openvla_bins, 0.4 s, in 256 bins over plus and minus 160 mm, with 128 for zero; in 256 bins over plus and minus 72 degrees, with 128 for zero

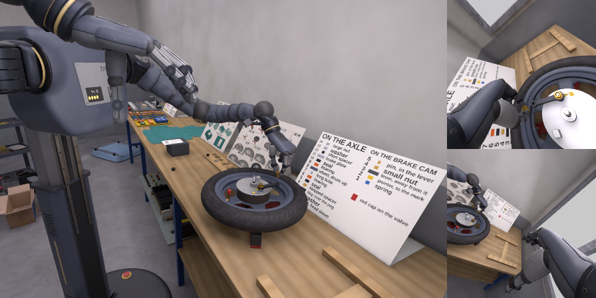R -109 -69 379, 23 89 39, 93 -32 18, 96, tips 15 -11 124, 21 103 125, 4 105 126, -13 105 122, -28 103 103. L 195 78 847, -2 94 33, -63 -27 73, 3, tips 15 -33 124, 16 -58 126, 7 -45 62, -10 -42 56, -22 -42 51. Base. Camera 523, 2 -94 -34

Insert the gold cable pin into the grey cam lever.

128 128 128 128 128 128 255 128 128 128 128 128 128 128 128 128 128 128 128 128 128 128 131 130 122 128 128 128 2 128 128 128 128 128 128 128 128 128 128 128 128 128 128 128 128 128 128
